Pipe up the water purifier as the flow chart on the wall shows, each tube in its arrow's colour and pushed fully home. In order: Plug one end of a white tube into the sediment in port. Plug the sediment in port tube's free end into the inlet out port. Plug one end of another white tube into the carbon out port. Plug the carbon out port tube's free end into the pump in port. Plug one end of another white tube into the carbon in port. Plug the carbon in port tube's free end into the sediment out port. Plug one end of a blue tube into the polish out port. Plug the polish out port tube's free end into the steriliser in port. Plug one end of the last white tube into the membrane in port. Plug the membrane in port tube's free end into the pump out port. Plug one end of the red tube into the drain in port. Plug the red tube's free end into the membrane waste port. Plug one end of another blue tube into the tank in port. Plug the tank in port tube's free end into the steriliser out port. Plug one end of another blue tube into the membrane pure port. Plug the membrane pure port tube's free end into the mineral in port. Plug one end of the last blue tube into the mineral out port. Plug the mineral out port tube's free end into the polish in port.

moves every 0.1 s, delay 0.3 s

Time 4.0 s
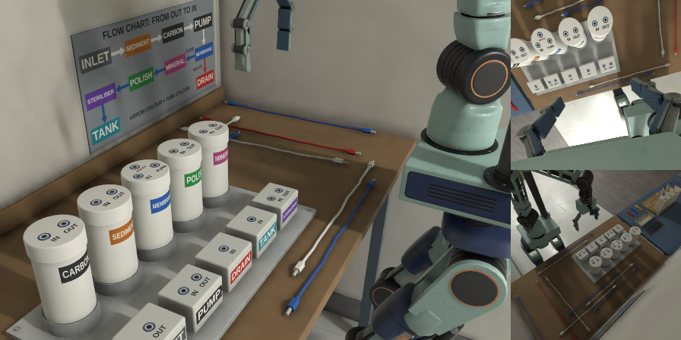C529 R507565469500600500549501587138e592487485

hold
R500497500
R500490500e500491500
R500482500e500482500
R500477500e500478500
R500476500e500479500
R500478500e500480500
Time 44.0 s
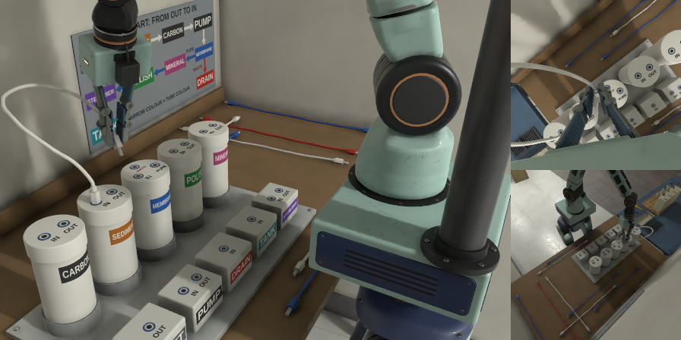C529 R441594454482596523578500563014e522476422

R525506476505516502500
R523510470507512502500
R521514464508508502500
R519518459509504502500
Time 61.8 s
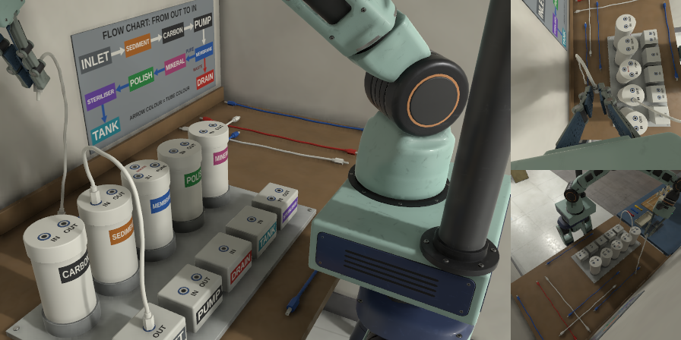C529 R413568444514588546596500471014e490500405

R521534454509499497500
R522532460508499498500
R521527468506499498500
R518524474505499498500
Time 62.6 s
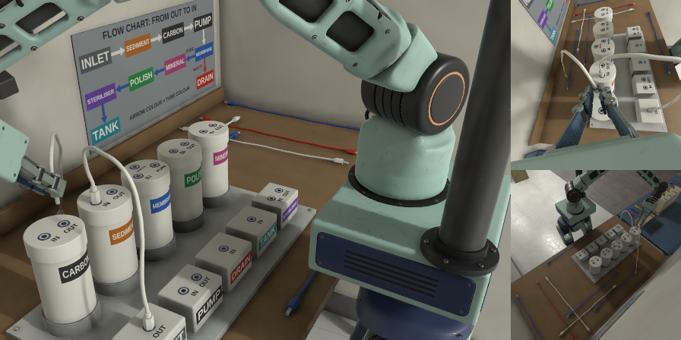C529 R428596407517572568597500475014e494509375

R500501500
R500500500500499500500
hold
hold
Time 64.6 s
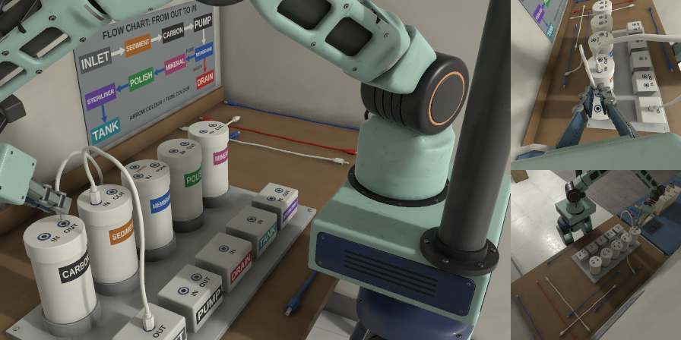C529 R428601407517572567597500476014e493511374

R501505500
R501507500
R500509501
R500508501
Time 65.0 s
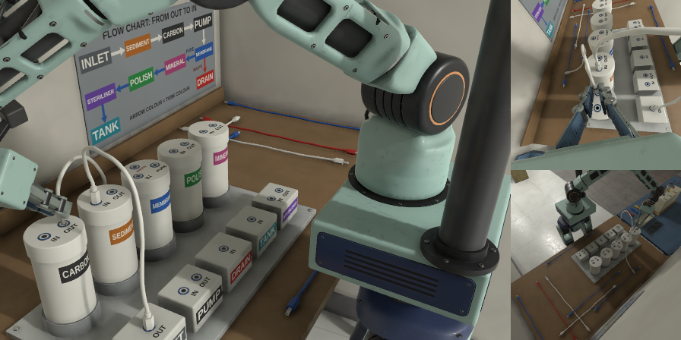C529 R428603407516572567597501476014e493512373

R500510501
R500511501
R500511501498500500500
R500512501
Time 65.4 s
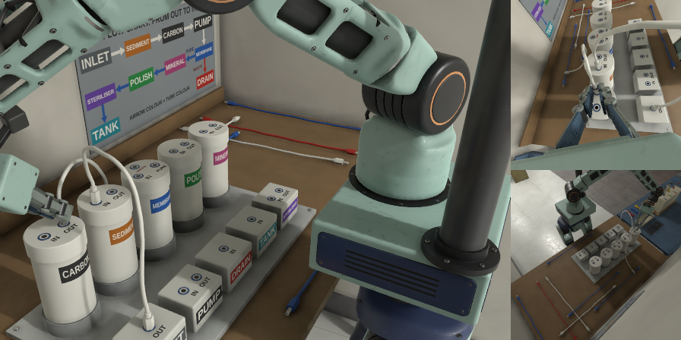C529 R428605407516572568597501476014e492513373

R500514501
R501516500497500499500
R501518500
R501520500
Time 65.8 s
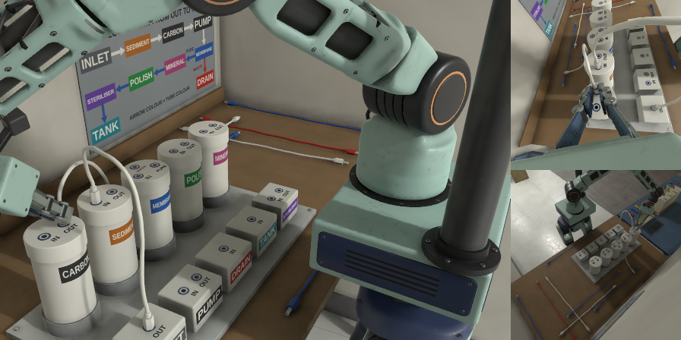C529 R428605407516572568597501476014e492513373

R501522500496500499500
R501521500
R501522500
R498502500500500500500
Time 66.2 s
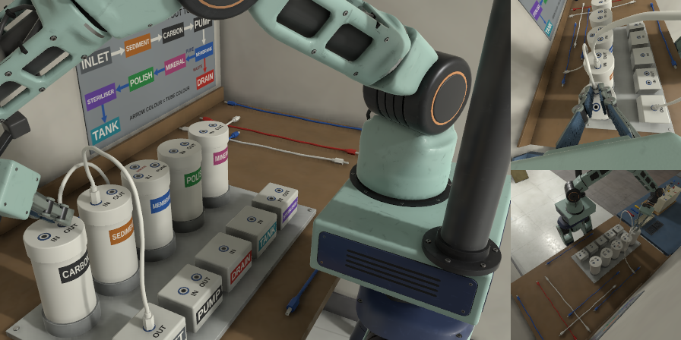C529 R428607407516572568597501476014e491514373

hold
hold
hold
hold
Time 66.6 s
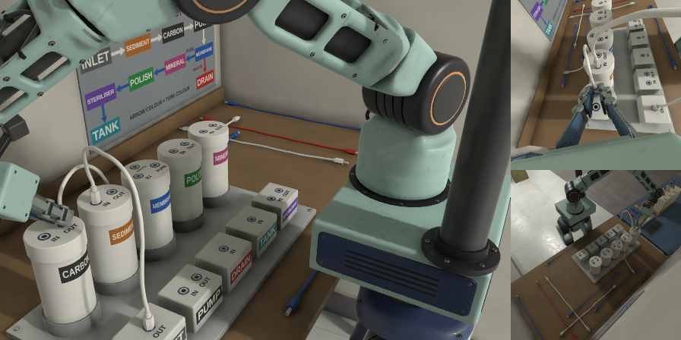C529 R428607407517571569597501476014e491515372

hold
R499500500
R500498501
R501497501
hold
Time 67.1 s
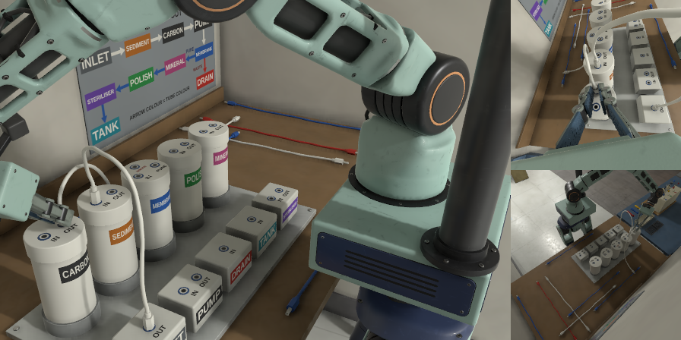C529 R428607407517571568597501475014e491515372

hold
hold
hold
hold
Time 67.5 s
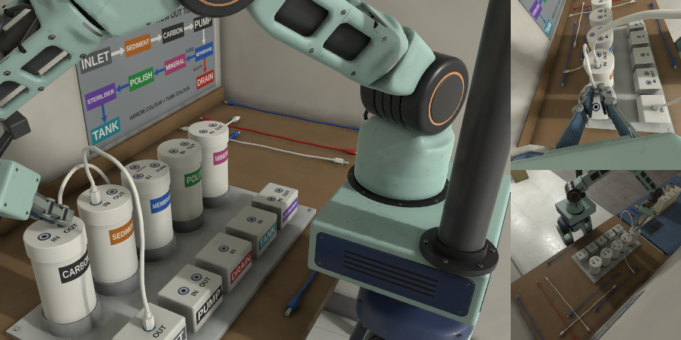C529 R428607407516572568597501476014e492513373

hold
hold
hold
hold
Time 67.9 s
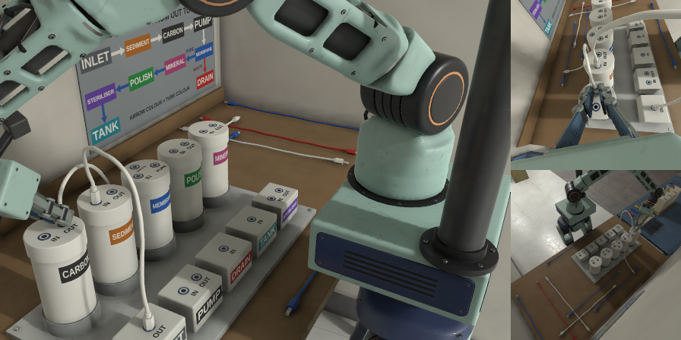C529 R428607407516572568597501476014e492513373

hold
hold
hold
R501500500500500500500
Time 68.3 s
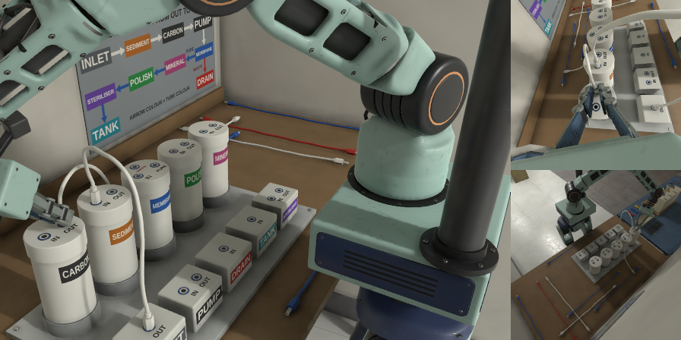C529 R428607407516572567597501476014e492513373

hold
hold
hold
R500500500
hold
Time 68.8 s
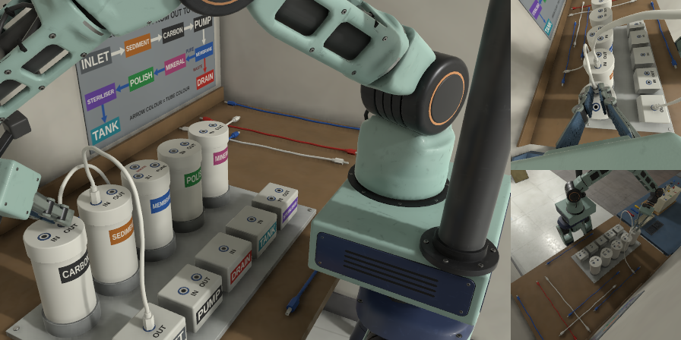C529 R428607407516572567597501476014e492513373

hold
hold
R500500500500500500512
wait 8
R500493497
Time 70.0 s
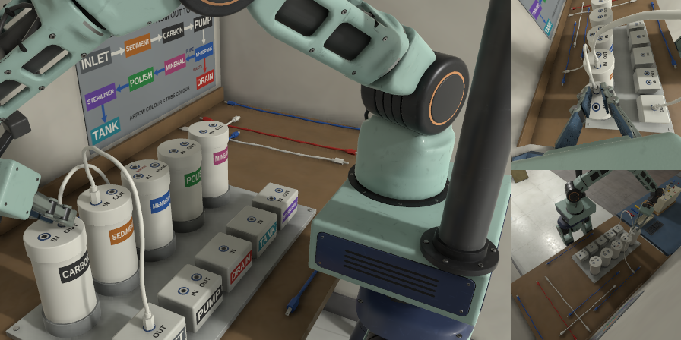C529 R428607407516572567597501476027e492513373

R498483492
R494479491496504501500
R490482495489511503500
R485486502482517506500
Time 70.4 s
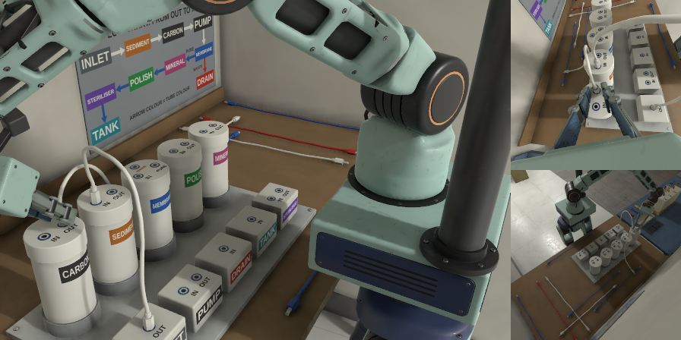C529 R428604406516572567597501476026e492513373

R480487508478521509500
R478491515478523512500
R478496521479524514500
R480502528480526516500
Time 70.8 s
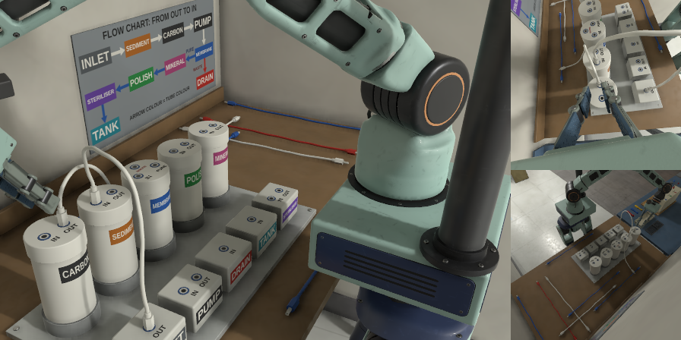C529 R423597405521585549591501458026e490510380

R482508534482526517500
R484514539484526518500
R487519542487525518500
R490523545491525518500
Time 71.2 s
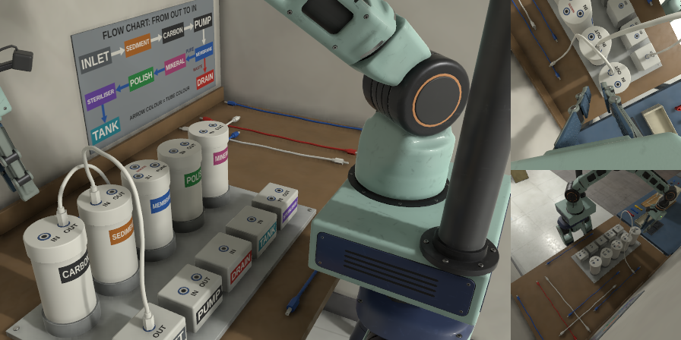C529 R414596415513598514570501428026e488504397

R492526545493525517500
R494530544495524515500
R495534546497524514500
R497537544499524512500
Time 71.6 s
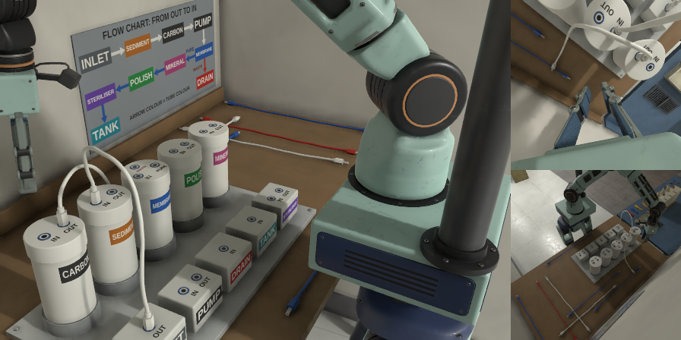C529 R409603431492600496542500409026e491498411

R499539544501525511500
R500542542501526508500
R500544540501526504500
R500542534501525499500
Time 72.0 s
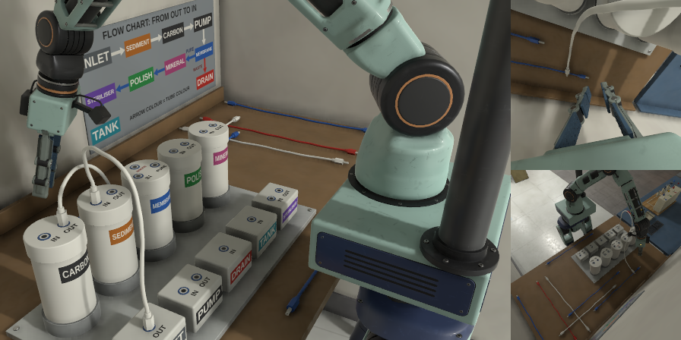C529 R406619452468595499502500400026e490499421

R501538527500524497500
R500528516500521497500
R501519509500517497500
R501515504500511498500e488522483
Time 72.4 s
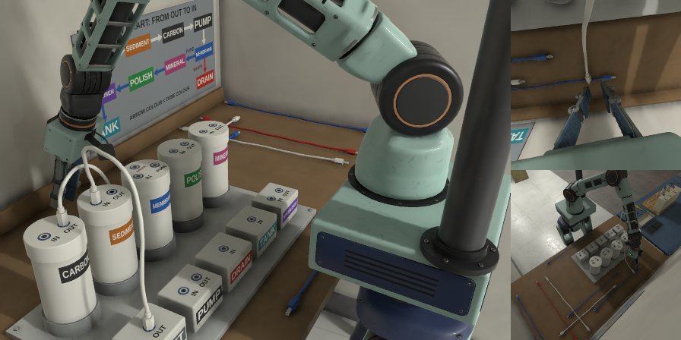C529 R406637469468594512464500407026e482510424

R501517502500505499500e491518490
R500515500
R500509499
hold
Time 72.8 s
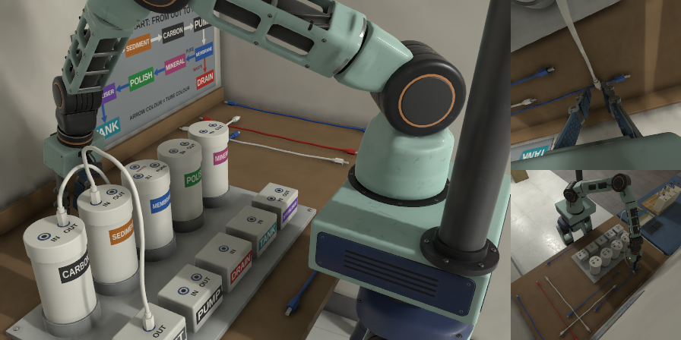C529 R406645473474595517445500416026e474522417

hold
R500500500500499501496
R499501500501497502500
R498502500502495503500
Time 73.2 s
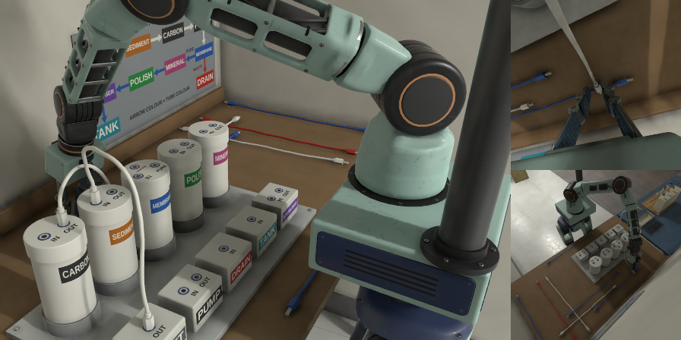C529 R406649473475595518444501417026e473525417

R498503499502493504500
R498503498502493505500
R499508500
R500513500
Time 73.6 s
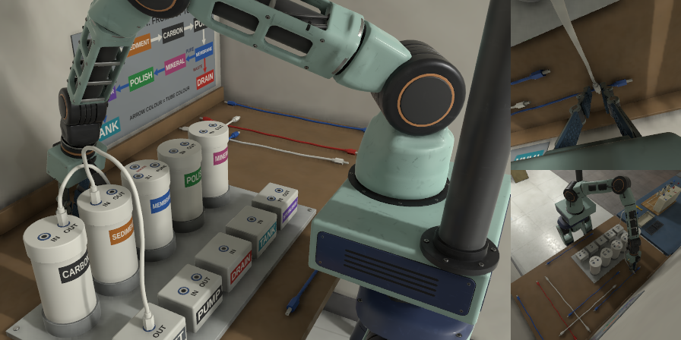C529 R406650472470594518449501414022e473523419

R500513499
R500509500
hold
R500503500
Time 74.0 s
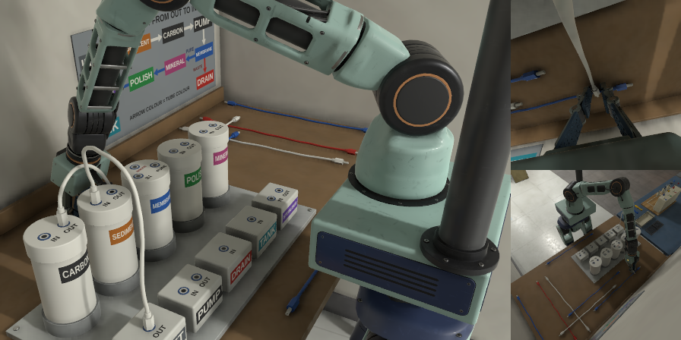C529 R405654472466592518453500412022e474523425

hold
R500503500500500500478
hold
hold
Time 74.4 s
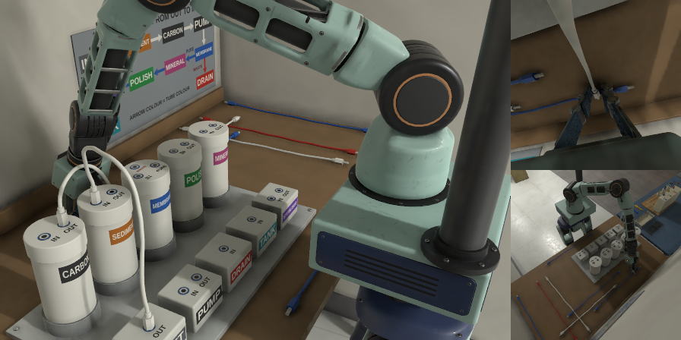C529 R405655472466592518453500412022e474524426

hold
hold
hold
hold
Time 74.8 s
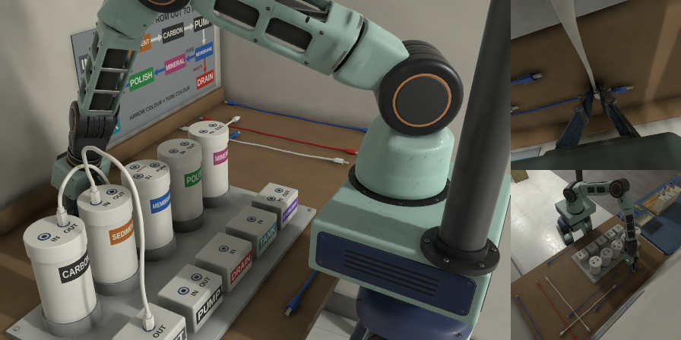C529 R405655472465592518453499412014e474524426

hold
hold
Re497505490
Re495508484
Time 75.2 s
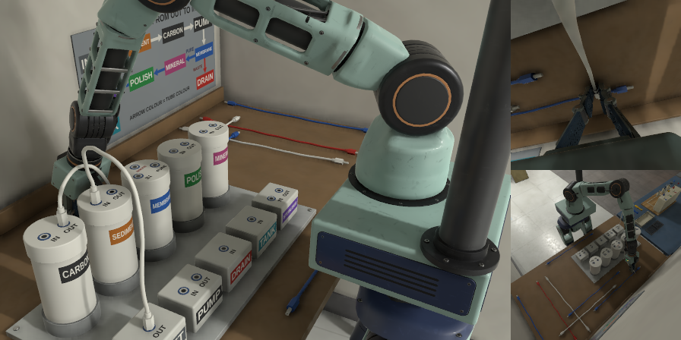C529 R405655472465592518453499412014e474524426

Re495509482
R501499501e496507482
R501489501e500499485
R501477500500500499500e505488487
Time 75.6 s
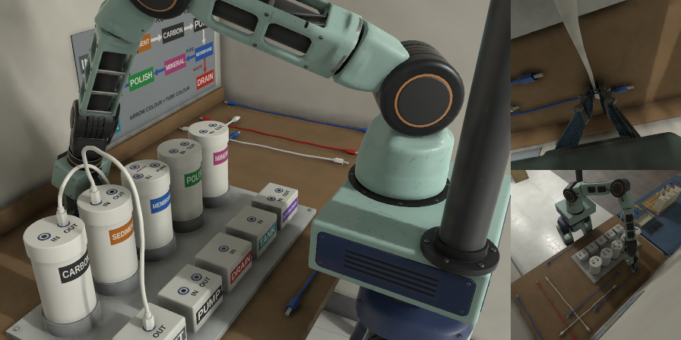C529 R405655472465592518453499412014e473525423

R503464500499500498500
R508457500499500497500
R516450499498500494500
R524446499496500492500
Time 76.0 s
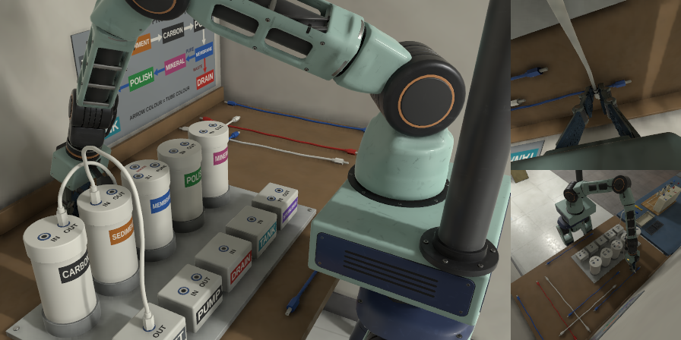C529 R406648472466592517453500412014e473524417

R531445498495501490500
R537448498494501489500
R542452496494500488500
R546456495494500487500
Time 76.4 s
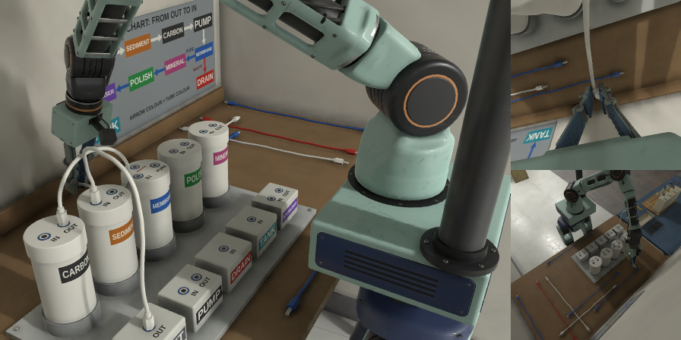C529 R414626472474596513453500412014e480512411

R550460493493500486500
R553466492492500484500
R554471491491500481500
R553477490489500479500
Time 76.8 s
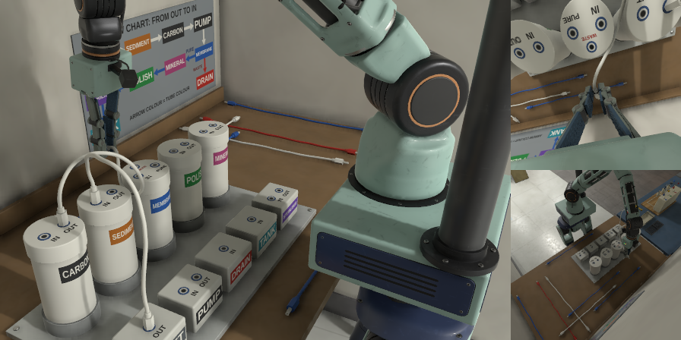C529 R432606470490599505453500412014e490499407

R553483488488500477500
R554488487488501477500
R554493485488502476500
R554498482486504475500
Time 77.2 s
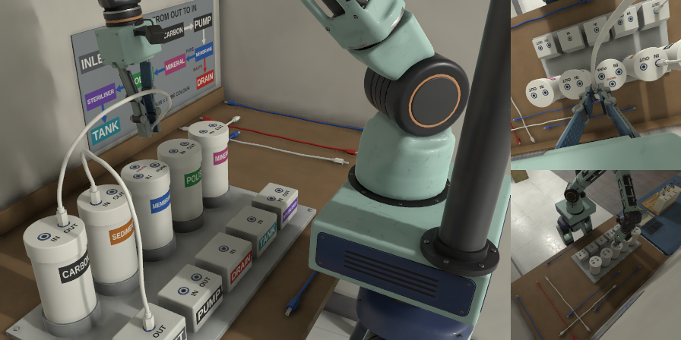C529 R452595466513599493453500412014e495494408

R551505480485509476500
R549510479485514477500
R545515477485518479500
R539519475484522482500
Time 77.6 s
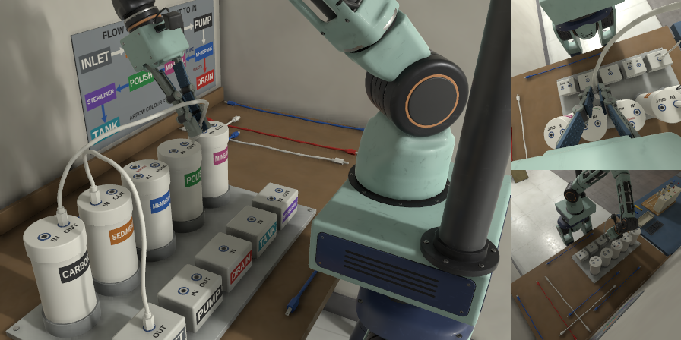C529 R478592458547584472449500414014e492497412

R534524473484525485500
R526526473485527488500
R518528471487529491500
R510529469488531494500e489532531
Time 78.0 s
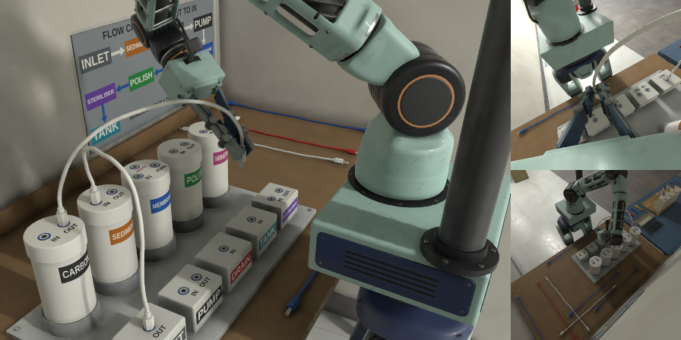C529 R495598449556561444430500429014e483507421

R499528468491531497500e493527526
R490527468495531499500
R482525468499531500500
R475521470503530500500
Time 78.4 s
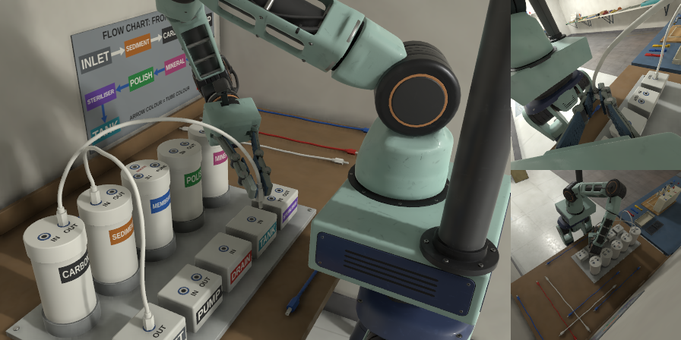C529 R503611435528537411405500470014e477522435

R469517472508527499500
R466513474511525498500
R466509478513522497500e503474465
R469505482513517496500e506472459
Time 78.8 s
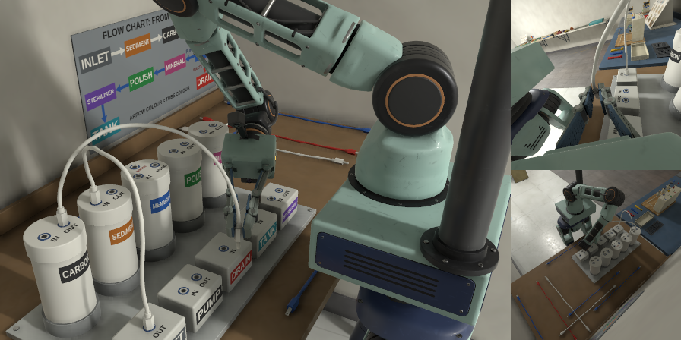C529 R495621423490534407401500510014e476528442

R471503485511513496500e510470463
R476504489508509497500e522463498
R488510495e524471533
R496512501501501499500e513491531
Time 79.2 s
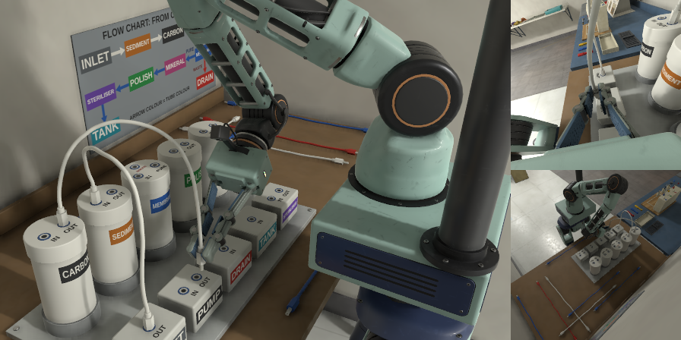C529 R480625413462552423410500544014e477518429

R499509501e502502513
hold
hold
hold
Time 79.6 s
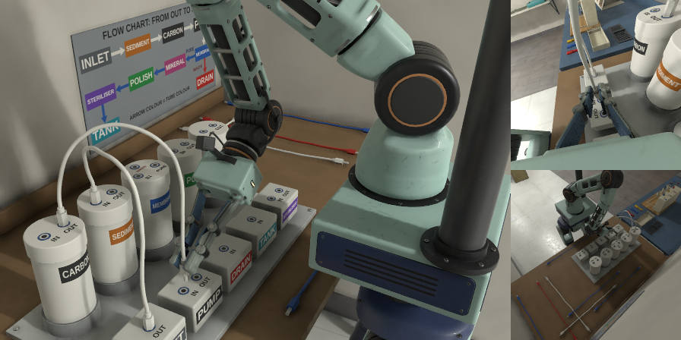C529 R475629411459556428413500549014e484508434

R500501500
hold
hold
hold
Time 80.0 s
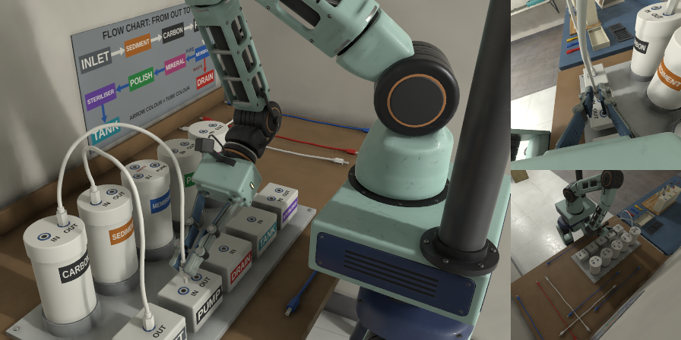C529 R475630411460557428413500549014e484509435

hold
R500501500
R500503499500500501500
R499504499499500502500
R499505500499500502500
R499505500500500502500
R500505500
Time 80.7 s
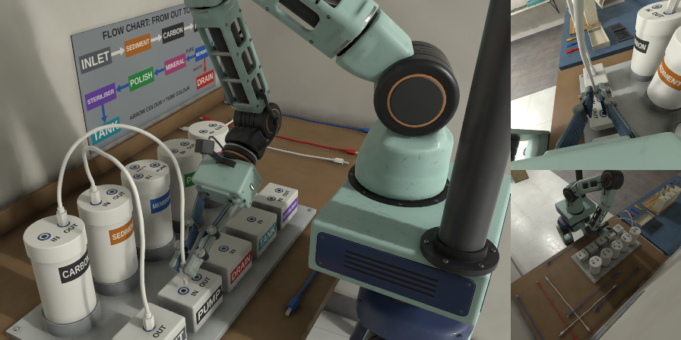C529 R475630411459556428413499549014e484510435

R500506500
R500506500
R500506500
R500508500
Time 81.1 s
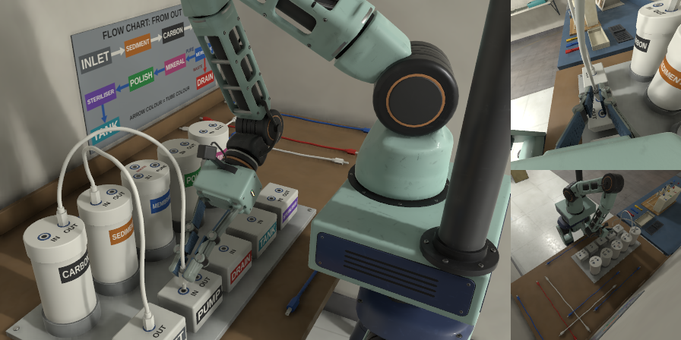C529 R474633410458555428413497549014e482513437

R500510500
R500513500
R500515499
R500517499503501497500
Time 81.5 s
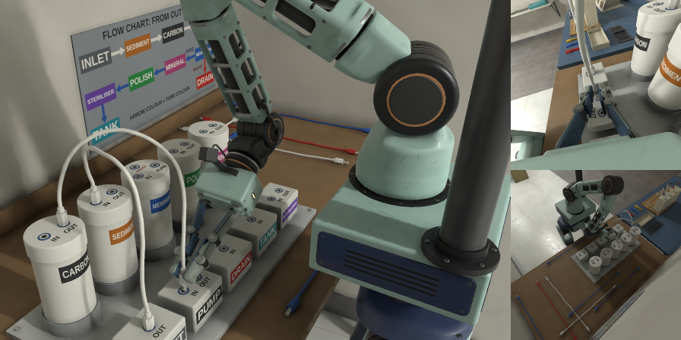C529 R474633411457554427413497549014e481515439

R498501500500500499500
R499500501
hold
R501500499501500500500
